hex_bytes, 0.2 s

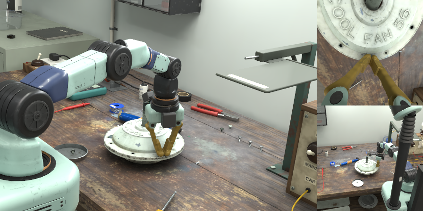R 49 538 1121, 4 100 8, 96 -5 26, 0. Camera 599, 2 35 94, 100 -7 0

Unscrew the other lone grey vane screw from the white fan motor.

7FF80580280A816634FFF
